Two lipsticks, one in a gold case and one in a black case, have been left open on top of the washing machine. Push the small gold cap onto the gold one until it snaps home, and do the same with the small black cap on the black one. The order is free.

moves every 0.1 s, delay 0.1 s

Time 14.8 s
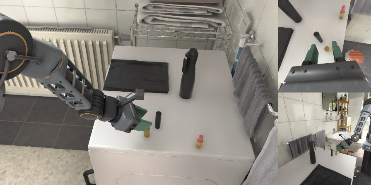C544 R508656377577560521525501403043e437554334

hold
hold
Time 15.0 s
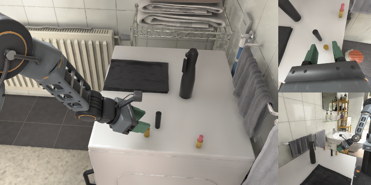C544 R507657377577560520525500403043e436554334

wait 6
R501505503
R503509503
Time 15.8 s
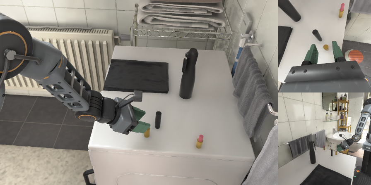C544 R507657377577560520525500403043e436554334

R506515504499501500500
R508519504
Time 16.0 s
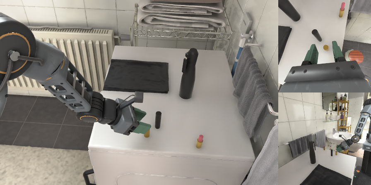C544 R509659377577560520525500403043e439557337

R506520504
R503516503
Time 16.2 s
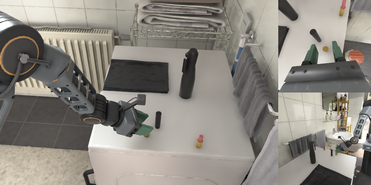C544 R510663378577560519524499403043e440558338

R501512502
R500509501
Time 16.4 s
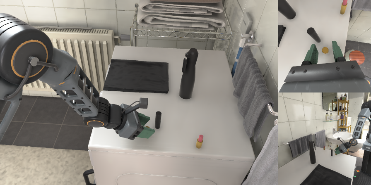C544 R511666378577560519524499403043e442561340

hold
hold
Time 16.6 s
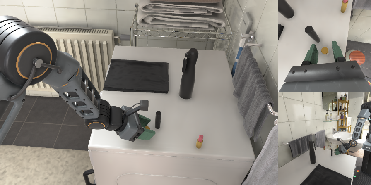C544 R512668378577560519524500403043e443562341

R498501502
R498501502500500500460
R498501502500500500460
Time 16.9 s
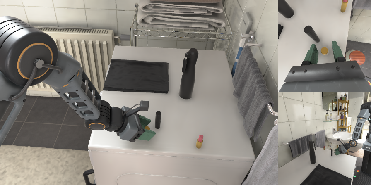C544 R512668378577560519524500403043e443562341

R499501502500500500460
hold
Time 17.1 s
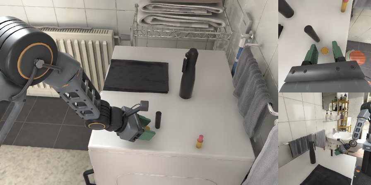C544 R512668378577560519524499403043e443562341

R498501501500500500460
R498500501500500500467
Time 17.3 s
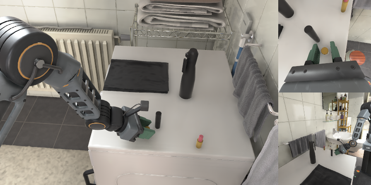C544 R512669378577560519524499403028e443563341

hold
hold
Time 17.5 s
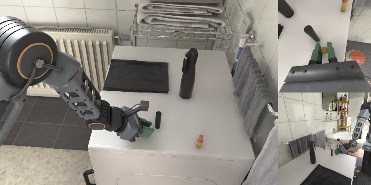C544 R512668378577560519524499403018e443562341

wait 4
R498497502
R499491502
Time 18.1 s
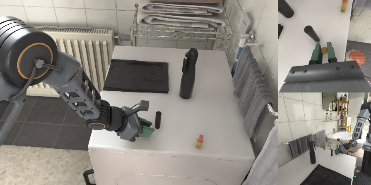C544 R512668378577560519524499403017e443562341

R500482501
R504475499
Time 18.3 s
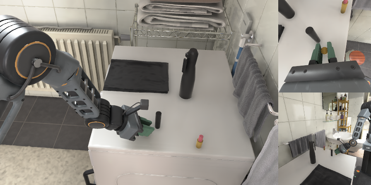C544 R512665378577560519524499403017e442560339

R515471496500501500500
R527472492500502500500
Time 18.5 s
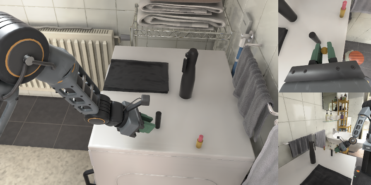C544 R513661378577560519524499403018e441558337

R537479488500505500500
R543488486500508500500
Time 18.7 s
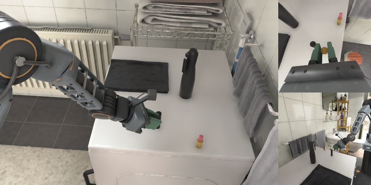C544 R519655376577561518523499403019e441555332

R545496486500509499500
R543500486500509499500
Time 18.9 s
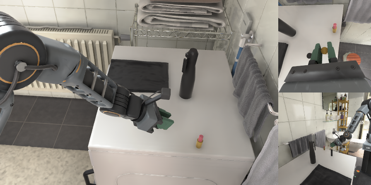C544 R531651372578561512516500401019e446557330

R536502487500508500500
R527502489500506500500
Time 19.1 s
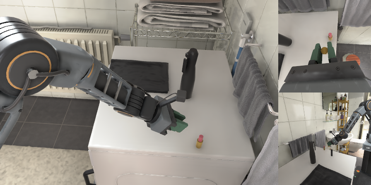C544 R540651369579561507509499400019e450559330

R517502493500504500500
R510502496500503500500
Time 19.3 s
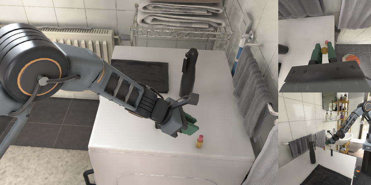C544 R546652366579561504505500400018e452561330

R503502498
hold
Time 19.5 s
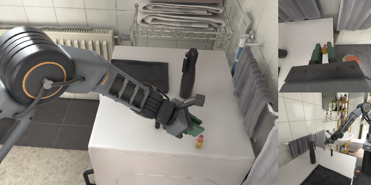C544 R548652366579561503504500400017e453562330

hold
hold
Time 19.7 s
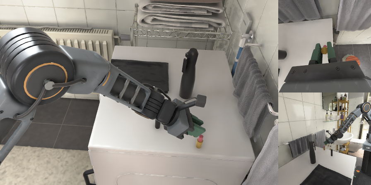C544 R548652365579561503504500400017e453562330

hold
hold
R498502499
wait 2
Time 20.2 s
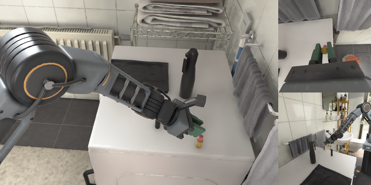C544 R548652365580561503504500400017e453562330

hold
R500501500
R504502501
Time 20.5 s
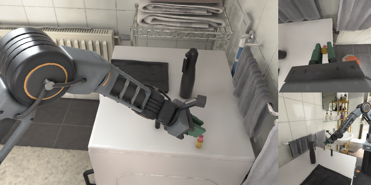C544 R548652365579561503504500400017e453562330

R507503502
R507503502
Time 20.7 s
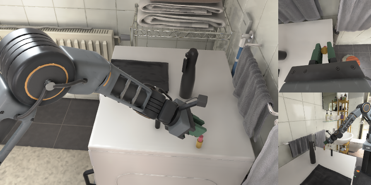C544 R550652366579561503504500400017e454562330

R505503501
R503505500
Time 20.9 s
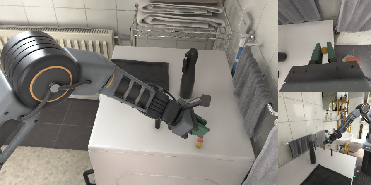C544 R552652366579561503504500400017e455563330

R500507500
R498508500
